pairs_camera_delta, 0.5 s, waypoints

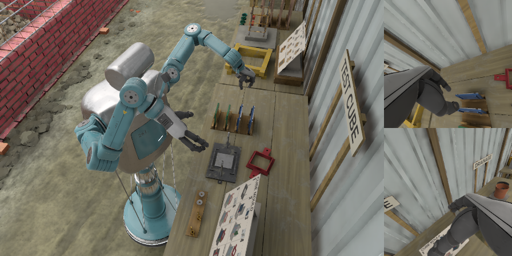R 15 5 896, 66 14 73, 35 81 -47, 96, tips 15 -12 123, 21 106 124, 4 106 125. L 294 -227 1610, -5 69 73, -94 22 -27, 18, tips 15 -23 124, 15 -70 125, 6 -44 74. Base. Camera 1421, -2 -68 -73

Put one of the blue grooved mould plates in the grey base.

R: position x=+0 y=+0 z=+0 | L: position x=+54 y=+58 z=+112 rotation rx=+25.2 ry=+13.2 rz=+16.8 thumb thumb_x=+0 thumb_y=+0 thumb_z=+0 index index_x=+0 index_y=+1 index_z=+0 middle middle_x=+0 middle_y=+0 middle_z=+0 | base forward=+0 left=+0 turn_left=+0.0
